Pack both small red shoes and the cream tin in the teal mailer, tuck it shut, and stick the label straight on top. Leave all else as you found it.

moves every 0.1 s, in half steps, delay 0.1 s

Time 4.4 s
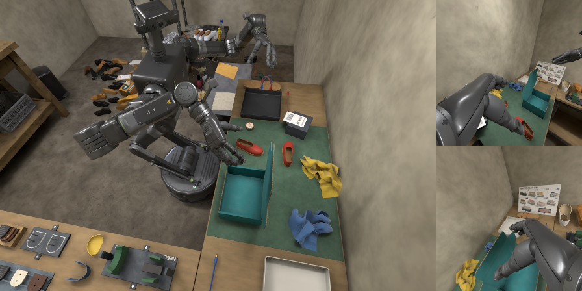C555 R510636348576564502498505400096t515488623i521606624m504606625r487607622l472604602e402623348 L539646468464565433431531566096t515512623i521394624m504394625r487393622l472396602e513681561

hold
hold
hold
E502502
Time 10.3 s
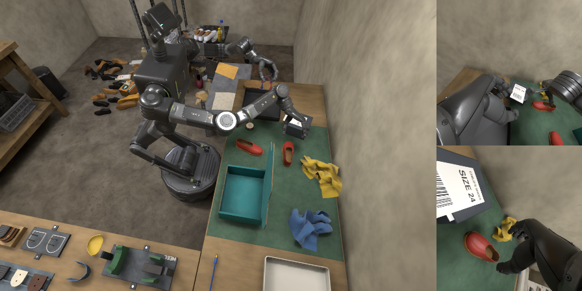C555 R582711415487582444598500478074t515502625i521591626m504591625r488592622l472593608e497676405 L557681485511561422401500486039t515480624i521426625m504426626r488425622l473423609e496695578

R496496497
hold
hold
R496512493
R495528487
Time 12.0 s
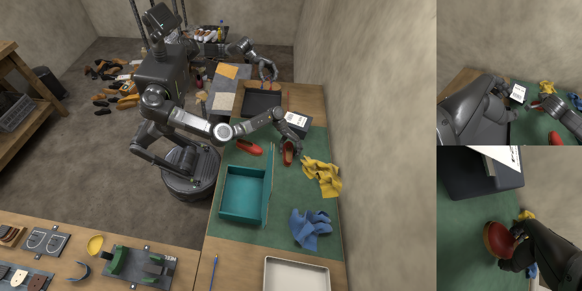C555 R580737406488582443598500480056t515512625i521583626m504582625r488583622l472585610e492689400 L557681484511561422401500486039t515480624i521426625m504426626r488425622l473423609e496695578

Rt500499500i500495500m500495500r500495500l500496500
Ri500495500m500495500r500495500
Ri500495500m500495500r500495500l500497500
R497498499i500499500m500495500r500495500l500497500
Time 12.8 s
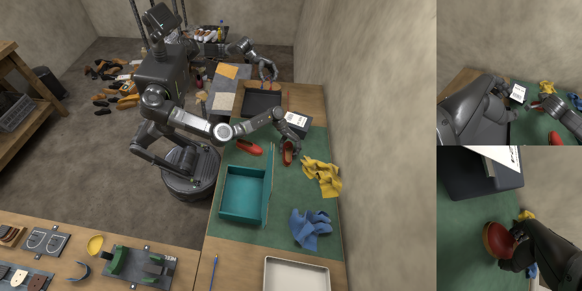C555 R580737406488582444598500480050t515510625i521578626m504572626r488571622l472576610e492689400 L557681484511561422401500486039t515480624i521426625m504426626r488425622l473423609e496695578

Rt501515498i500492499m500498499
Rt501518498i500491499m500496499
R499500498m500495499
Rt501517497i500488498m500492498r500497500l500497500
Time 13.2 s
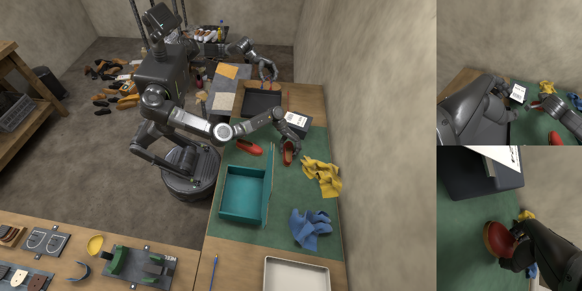C555 R580737406488582443598500480044t515515624i521576625m504573625r488570622l473572610e492689400 L557681484511561422401500486039t515480624i521426625m504426626r488425622l473423609e496695578

Rt501517497i500488498m500491498r500496500l500496500
Ri500488498
Rt501517497r500497499
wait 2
R496478497
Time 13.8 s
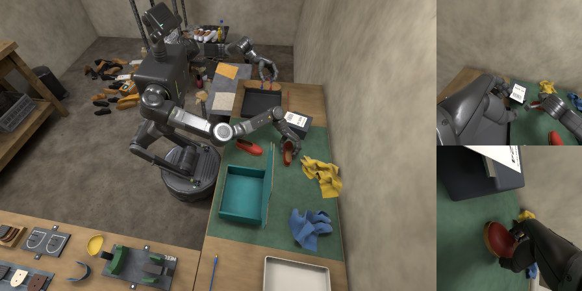C555 R580737406488582444598500480041t515515624i521573625m504570625r488567621l473568610e492689400 L557681484511561422401500486039t515480624i521426625m504426626r488425622l473423609e496695578

R496454497
R495424498501498497500
R486410503500496500500
R456414508500486500500
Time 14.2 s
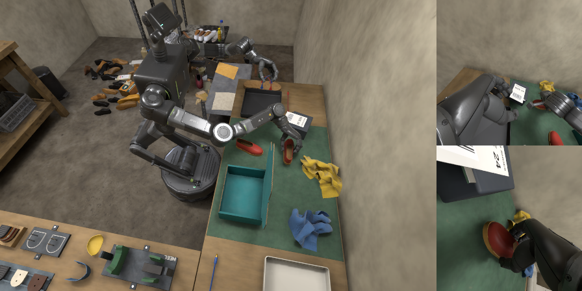C555 R579727406489582444598500481041t516515624i521573625m504570625r488567621l473568610e492685396 L557681484511561422401500486039t515480624i521426625m504426626r488425622l473423609e496695578

R425430514500476500500e469492419
R398452513500468500500e453504405
R385462515501464502500e446506411
R383468519501464502500e445506421
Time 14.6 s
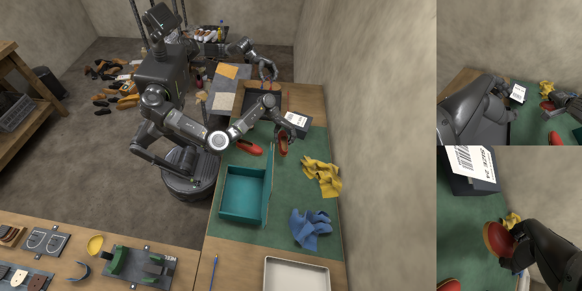C555 R564714409500582442600499499041t516515624i521573625m504570625r488567621l473568610e484685378 L557681484511561422401500486039t515480624i521426625m504426626r488425622l473423609e496695578

R385470520501464502500t499517497r500499500e448502430
R383470519499462503500e447498436
R382470514499462503500e445492437
R384472497500458500500
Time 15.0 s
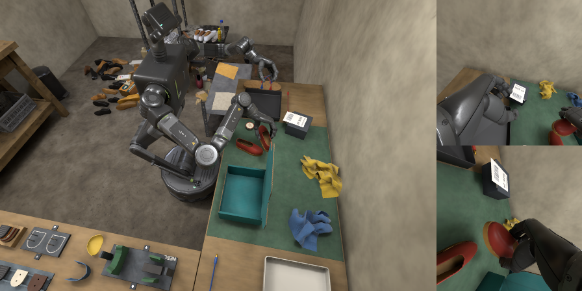C555 R541708413515582444597500525041t515515624i521573625m504570625r488567622l473568610e473684364 L557681484511561422401500486039t515480624i521426625m504426626r488425622l473423609e496695578

R391478471501454502500
R412488434501450502500 L497496499
R437498407501452502500
R462506389501456502500
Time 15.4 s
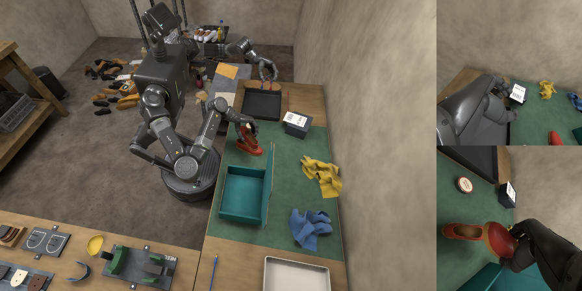C555 R522705405532582452583500556041t515515624i521573625m504570625r488567622l473568610e445678345 L557681484511561422401500486039t515480624i521426625m504426626r488425622l473423609e496695578

R478508384501460502500
R485510381501462502500
R486508382502464499500
R487506389502466499500
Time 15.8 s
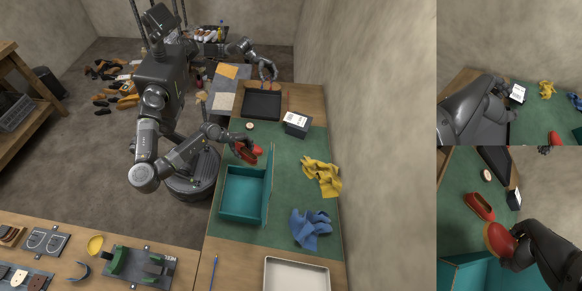C555 R517707382543582463564501577041t515515624i521573625m504570625r488567622l473568610e415664338 L557681484511561422401500486039t515480624i521426625m504426626r488425622l473423609e496695578

R489506397499468498500
R489506401499468498500
R488508399500468500500
R490506398500466500500
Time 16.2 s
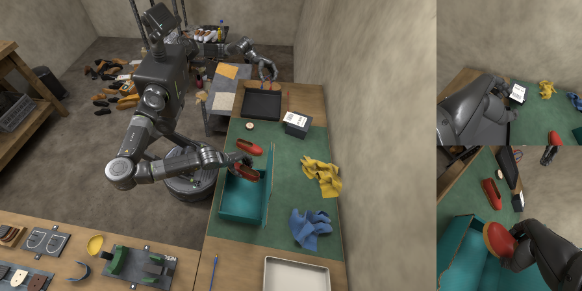C555 R515709360551582474546500589041t515515624i521573625m504570625r488567622l473568610e406658339 L557681484511561422401500486039t515480624i521426625m504426626r488425622l473423609e496695578

R489508397500464500500t501517497r500498499
R489506406499466498500
R491504425499474498500
R495502453500484500500
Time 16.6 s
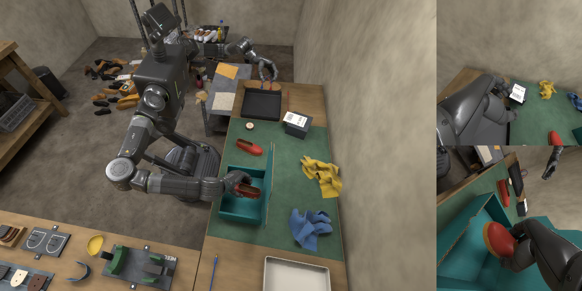C555 R513711340556582487524500597041t515515624i521573625m504570625r487567621l473568610e410661338 L557681484511561422401500486039t515480624i521426625m504426626r488425622l473423609e496695578

hold
R498496496
hold
hold
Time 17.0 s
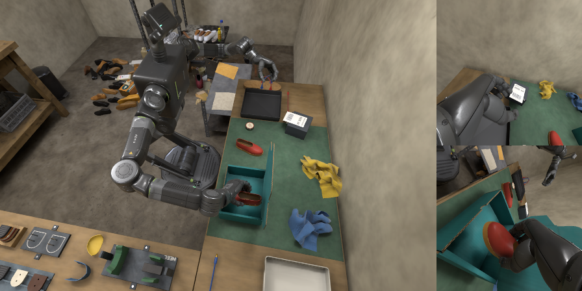C555 R512711336556582490519500598041t515515624i521573625m504570625r487567621l473568610e411662338 L557681484511561422401500486039t515480624i521426625m504426626r488425622l473423609e496695578

hold
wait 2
R502498504
R503498505
hold
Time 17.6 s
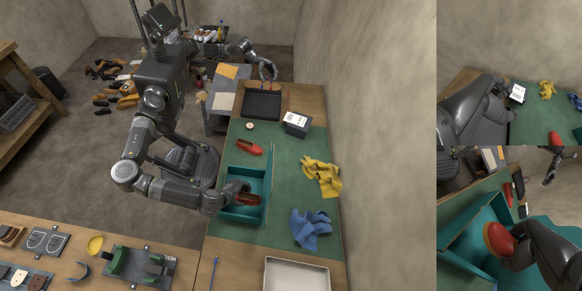C555 R513711336556582489519500598041t515515624i521573625m504570625r487567621l473568610e412662338 L557681484511561422401500486039t515480624i521426625m504426626r488425622l473423609e496695578

hold
hold
R499518503500498500500
R500542500500496500500
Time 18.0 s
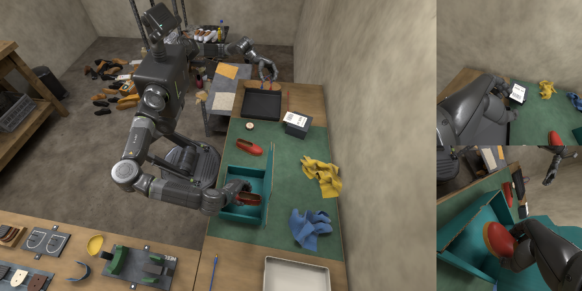C555 R513713336556582490519500598041t515515624i521573625m504570625r487567621l473568610e412663338 L557681484511561422401500486039t515480624i521426625m504426626r488425622l473423609e496695578

R502566499500494500500
R504576498500494500500
R504576500e523522501
R505568502e523518501
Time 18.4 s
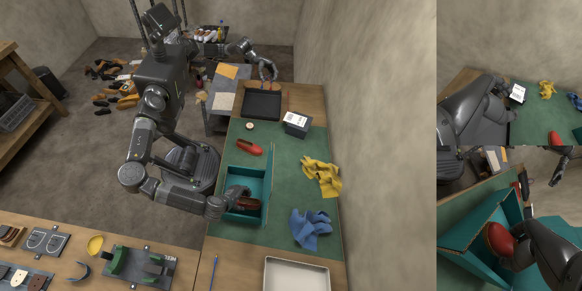C555 R514728336556582492515499599041t515515624i521573625m504570625r487567621l473568610e416667339 L557681484511561422401500486039t515480624i521426625m504426626r488425622l473423609e496695578

R504552500
R504542503
R501522502
hold
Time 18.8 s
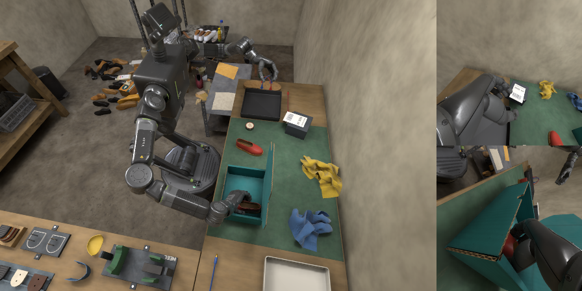C555 R515737335556582492515499599041t515515624i521573625m504570625r487567621l473568610e419670339 L557681484511561422401500486039t515480624i521426625m504426626r488425622l473423609e496695578

hold
Rt500513499i499493499m500496499r500499500 L493502492505506493500t500503500i500498500m500498500r500498500l500498500
Rt500504500i500497500m500498500 L489508481510516485500t500508500i500492500m500492500r500492500l500494500
Rt500499500i500501500m500501500r500501500l500501500 L482512467515526478500t500514500i500487500m500487500r500487500l500487500
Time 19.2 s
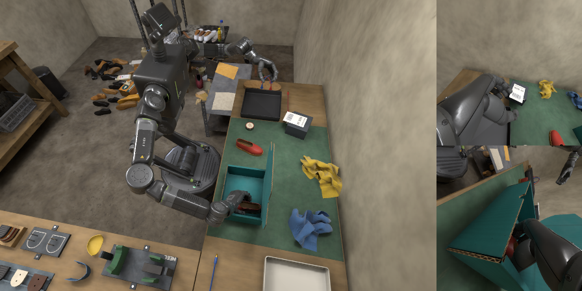C555 R515737335556582492515500599042t515515624i521573625m504570625r487567621l473568610e419670339 L556682482510564424401505491045t515483625i521423625m504423626r488422622l473420609e496695578

Rt500499500i500501500m500501500l500502500 L477516458519534472500t500515500i500486500m500486500r500486500l500489499
R500494500t500499500i500502500m500502500r500502500l500503500 L472520449522538465500t500510500
R498488501t500499500i500502500m500502500r500503500l500503500 L471520447524540464500l500497499
R498472501t500496500i500506500m500507500r500508500l500507500 L469520448524540464500
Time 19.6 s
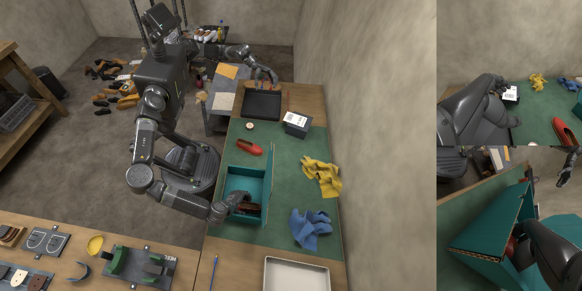C555 R515736335556582492515500599047t515512624i521576626m504573626r487569621l473571610e419670339 L551687472507573432405526519073t515497625i521409625m504409626r488409622l473412609e498696575

R499452503500498500500m500509500r500512500l500511500 L469522448524540464500
R497426504t500499500r500510500l500510500 L469522448524540464500l500498499
R495408503501502502500t500507500i500496500m500496500r500499500l500500499 L471520447524540464500
R493406499510512506500t500508500m500494500l500498499 L468520447524542464500
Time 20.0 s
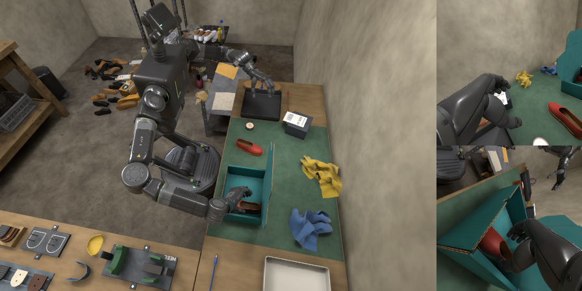C555 R514723335556582492515500599054t515511624i521580626m504580626r487580621l473581610e416666338 L545692461509582444425542550074t515498625i521409625m504409626r488408622l473409609e502695570

R494422497522520511500t500507500i500495500l500497500 L469522448525540466500
R496448493533530514500t500502500i500499500l500499500 L468522447525540466500
R497466490538536516500t501507499i500496499m500498499 L470522446524540464500
R497480490539538517500t500501500i500499500m500499500 L468522447524542464500
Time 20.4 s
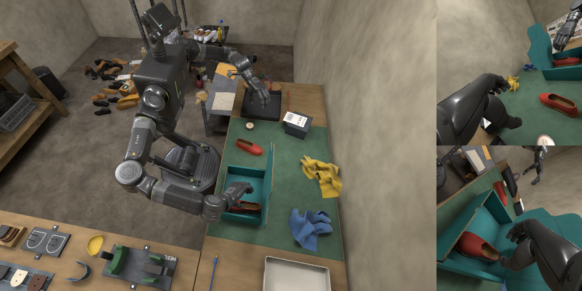C555 R513712334547588499535482592041t515518624i521575625m504574625r487575622l473577609e414664338 L539697450515588455455546576074t515498625i521409625m504409626r488408622l473410609e507692563

R497482490540538519500t500506499i500496499m500498499 L467522448524542464500e531474460
R497482490540540519500t500499500i500501500m500501500 L467522448524540464500
R497480490540540519500i500501500 L468522449524540464500
R496482489539540517500 L468522449524540464500
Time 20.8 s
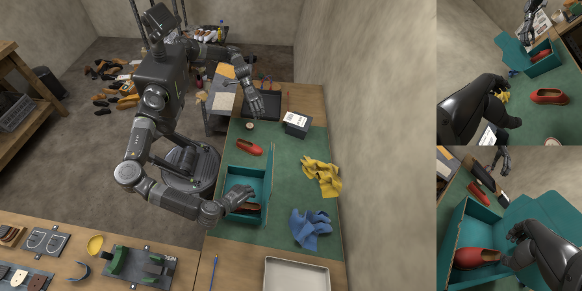C555 R512709332537592513562465570039t515520624i521574625m504574625r487575622l473577609e413663338 L533702439526590465491538592074t515498625i521409625m504409626r488408622l473410609e513687554

R496482489539538517500 L468522449524540464500
R494482489540538519500 L467524448524542464500
R494482489540538519500 L468524449525540466500
R494482489540540519500 L469522451523540467500
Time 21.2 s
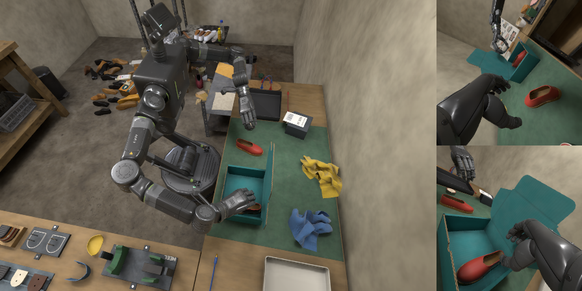C555 R511705330531590531582459539040t515520624i521574625m504575625r487575622l473577609e411662338 L527707428540587471526520595074t515498625i521409625m504409626r488408622l473410609e519682542

R494482489539538517500 L469520456521536468500
R494482489539538517500 L475516466516530475500
R495482491539538517500 L483510477511520483500
R493482492540540519500 L492504489504510491500
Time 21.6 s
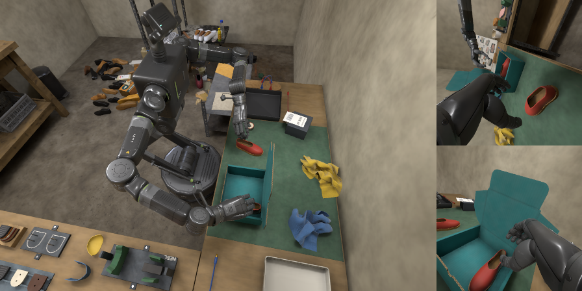C555 R510702328530583547593464504040t515520624i521574625m504575625r487575622l473577609e407659339 L522711421549583472548501588074t515498625i521409625m504409626r488408622l473410609e521678531

R492482490540540519500
R492484490538538520500 L499498503500500500500
R492484490540538519500
R493484492539538517500
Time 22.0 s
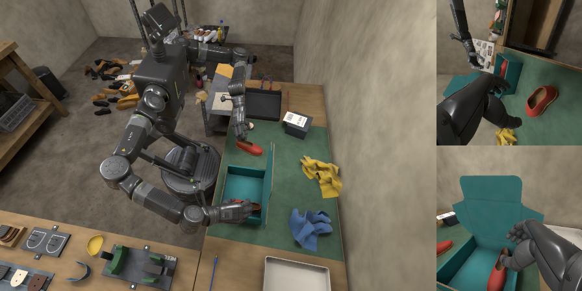C555 R509699326534572560593482469040t515520624i521574625m504575625r487575622l473577609e403656340 L522711420550582472549500587074t515498625i521409625m504409626r488408622l473410609e521677530

R493486492534534516500
R494488494527526512500
R496490497519518510500
R497494499510510506500
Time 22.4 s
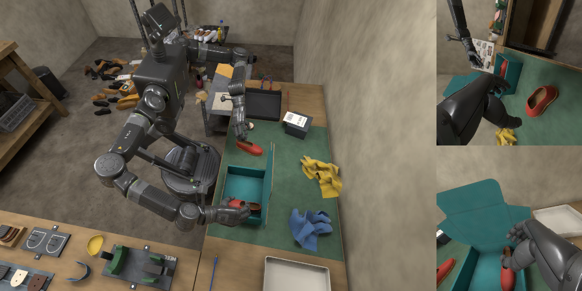C555 R508697325541562567586499449040t515520624i521574625m504575625r487575622l473577609e400653340 L522711420550582472549500587074t515498625i521409625m504409626r488408622l473410609e521677530

hold
hold
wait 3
L501498506
hold
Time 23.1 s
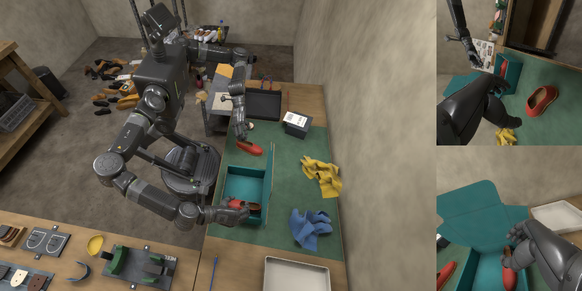C555 R508696324541562567585500448040t515520624i521574625m504575625r487575622l473577609e400653340 L522711420550582472549500587074t515498625i521409625m504409626r488408622l473410609e521677531

hold
hold
L504518500
L511542496
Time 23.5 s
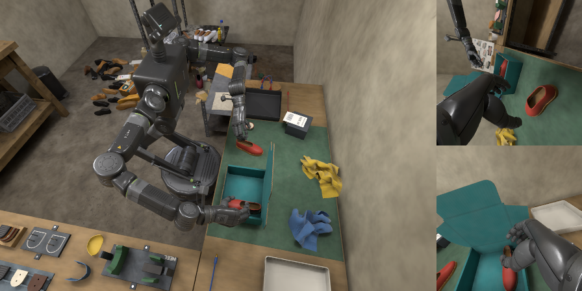C555 R508696324541562567585500448040t515520624i521574625m504575625r487575622l473577609e400653340 L522711420550582472549500587074t515498625i521409625m504409626r488408622l473410609e521678531

L520570491
L525586491t500498500i500503500m500503500r500502500l499502500
L523586492t500493500i500505500m500505500r500505500l499504500
L517572493t500496500i500505500l499503500
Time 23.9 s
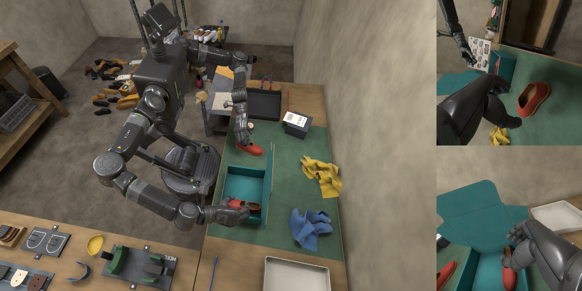C555 R508696324541562567585500448040t515520624i521574625m504575625r487575622l473577609e400653340 L527726418550582472549500587071t515497625i521411625m504410626r488409622l473413610e518686529

L511554494t500496500i500505500m500505500r500505500l499499499
L508538498t500496500i500504500m500505500r500505500l499497498e495512491
L504520500i500503500l499497498
Lt500499500m500501500l499492498
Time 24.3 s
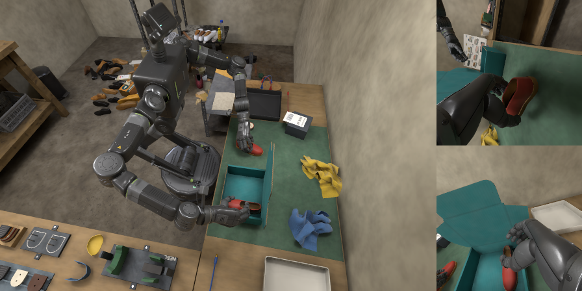C555 R508696324541562567585500448040t515520624i521574625m504575625r487575622l473577609e400653340 L529737417550582472549500587059t515491625i521417625m504417626r488416622l473417611e517690528

Lt501493500i500505500m500502500
L499498503t500496500i500503500m500503500r500503500l500498499
L499500503t500496500i500501500m500506500r500505500
Lt500496500i500499500m500506500r500505500l500504500
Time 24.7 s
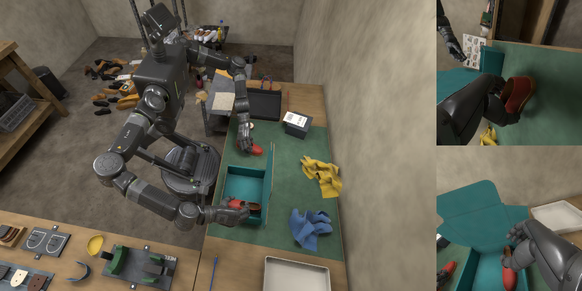C555 R508696324541562567585500448040t515520624i521574625m504575625r487575622l473577609e400653340 L529738417550582472549500587051t515486625i521420625m504420626r488419622l473413610e517690528

Lt500500499i500501500m500501500r500506500l500504499
Lt500493499i500504500m500501499l500509499
Lt501486498i500508499m500503498
Lt501483498i500509499m500505499
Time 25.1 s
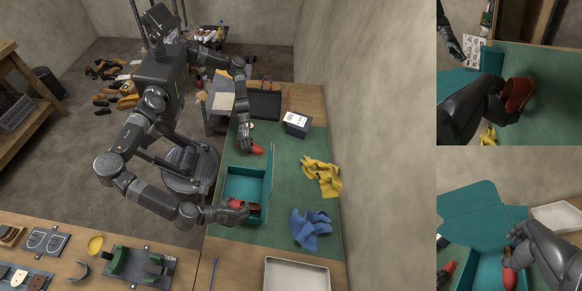C555 R508696324541562567585500448040t515520624i521574625m504575625r487575622l473577609e400653340 L529738417550582472549500587049t515485624i521421625m504421625r488425622l473421609e517690528

Lm500505499
L501500502t501484497i500510499m500507499r500502500l500502500
Lt501484497i500511499m500508499r500503500l500503501
hold
hold
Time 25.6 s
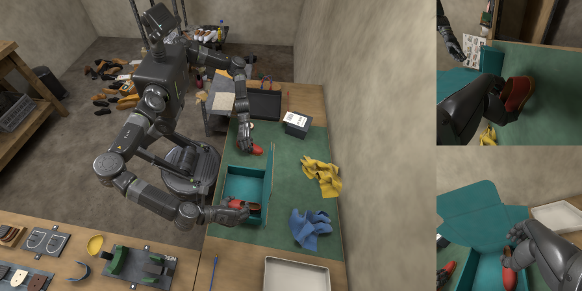C555 R508696324541562567585500448040t515520624i521574625m504575625r487575622l473577609e400653340 L529738417550582472549500587044t515482624i521423625m504422625r488427622l473425609e517690528

Lt501484497r500503499l500501500
hold
L498490501
L498472501
L501446502
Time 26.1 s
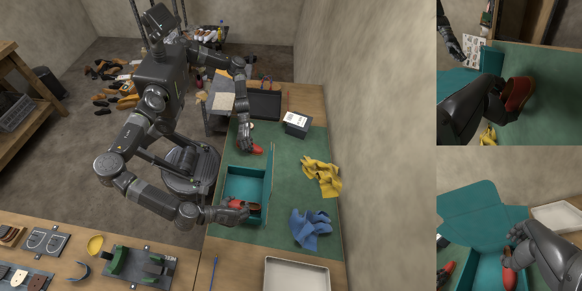C555 R508697324541562567585500448040t515520624i521574625m504575625r487575622l473577609e400653340 L529736417550582472549500587043t515482624i521424625m504423625r488429621l473427610e517689528

L502424504500498500500
L506414515500490500500
L514416533500478500500
L524430553500468500500
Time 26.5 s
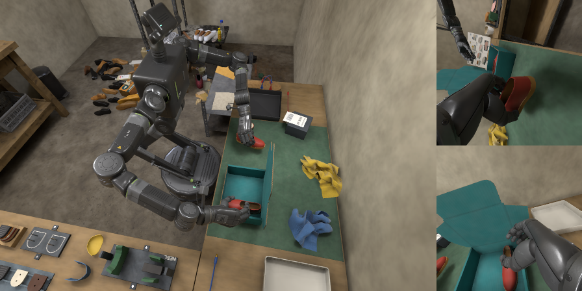C555 R508696324541562567585500448040t515520624i521574625m504575625r487575622l473577609e400653340 L531720420552582476542500591043t515482624i521424625m504423625r488429621l473427610e520682531

L531444565500460500500
L530458563499460498500
L522470549499468498500
L515482531500480500500
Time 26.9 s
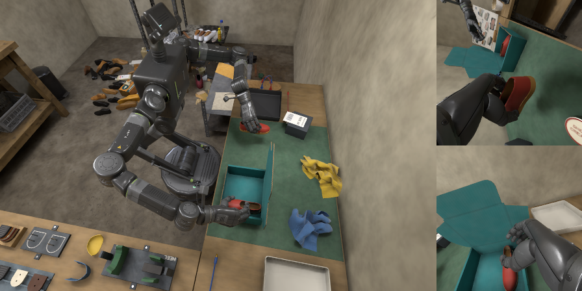C555 R508696325541562567585500448040t515520624i521574625m504575625r487575622l473577609e400653340 L537711432557582490517500598043t515482624i521424625m504423625r488429621l473427610e520680538

hold
hold
hold
hold
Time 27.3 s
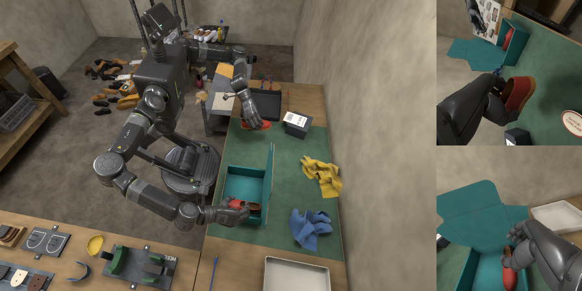C555 R508696324541562567585500448040t515520624i521574625m504575625r487575622l473577609e400653340 L538711434557582492514500599043t515482624i521424625m504423625r488429621l473427610e520679539

hold
B500495498
B499486495
B498475492
B497465488
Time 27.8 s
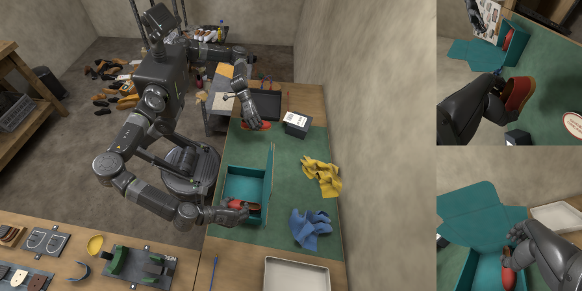C555 R506696321542562566585500447040t515520624i521574625m504575625r487575622l473577609e397653336 L537711430557582491515500599043t515482624i521424625m504423625r488429621l473427610e519679532

B496456485
B495450483
B494446482
B494443481
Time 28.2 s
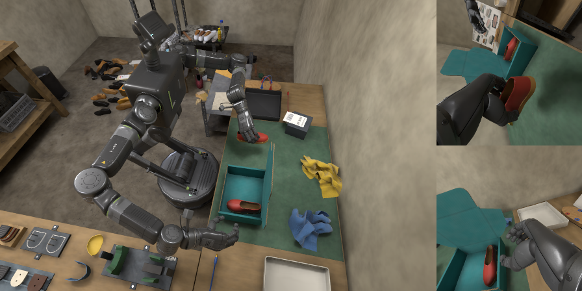C555 R493697299545562565582500443040t515520624i521574625m504575625r487575622l473577609e384653318 L528711406556582489519500598043t515482624i521424625m504423625r488429621l473427610e515679508

B494444481
B495445481
R501496504 B495449482
B496454484
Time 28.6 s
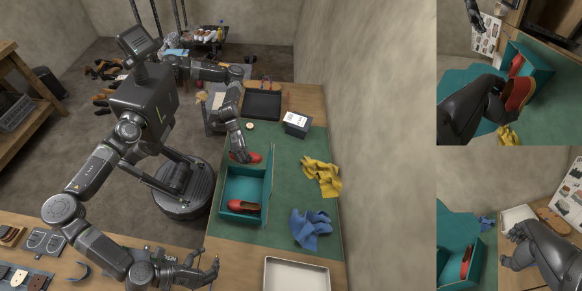C555 R476697272548562562579500439040t515520624i521574625m504575625r487575622l473577609e368653298 L517711378556582486525500597043t515482624i521424625m504423625r488429621l473427610e510679481

B496462487
B497470490
Lt499484497i499509498m501506499r500501500 B498480493
hold
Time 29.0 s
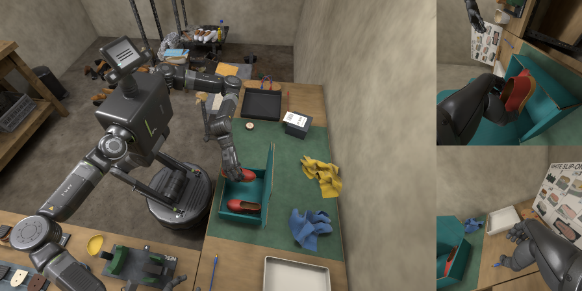C555 R464697256550562560577500436040t515520624i521574625m504575625r487575622l473577609e358653287 L509711360555582484528500596043t515482624i521424625m504423625r488429621l473427610e506679467

hold
hold
hold
hold
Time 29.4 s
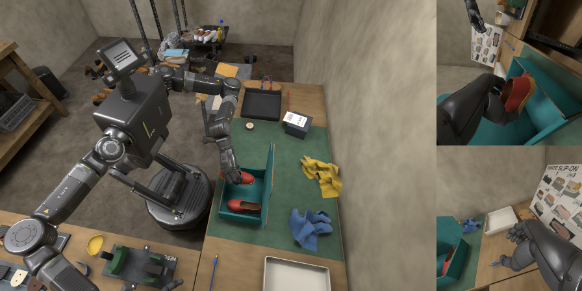C555 R463696256550562560577500436040t515520624i521574625m504575625r487575622l473577609e358653287 L509711360555582484528500596043t514482624i521424625m504423626r487428622l473427610e506679466

hold
hold
hold
hold
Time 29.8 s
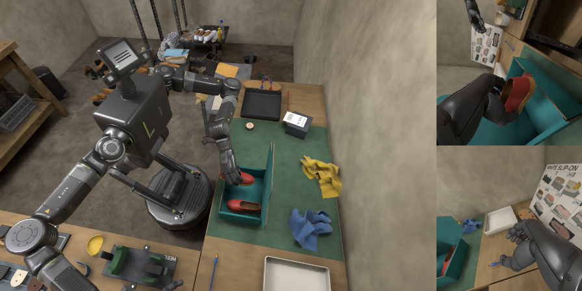C555 R463697255551562560577500436040t515520624i521574625m504575625r487575622l473577609e358653287 L508711359555582484528500596043t514482624i521424625m504423626r487428622l473427610e506679466

R512496516 L506492511500494500500
R526498531 L511488517500490500500
R545498549 L514484522500488500500t501484497
R557496562 L514486522500488500500
